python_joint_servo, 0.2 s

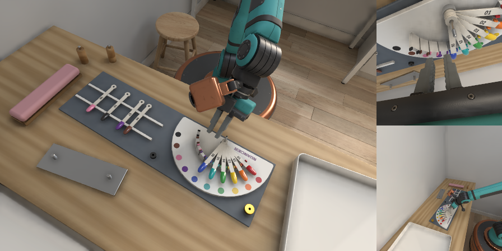R joints -1 -14 129 -27 36 45, 596 -53 96, 52 -26 -82, 45 89 0, 16. Camera 959 -97 653, -55 -5 -84, -20 98 7
arm.servo_j([-0.012, -0.243, 2.246, -0.468, 0.627, 0.791])
arm.gripper.move(0.016)

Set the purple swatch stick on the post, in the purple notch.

arm.servo_j([0.168, -0.299, 2.273, -0.274, 0.584, 0.450])
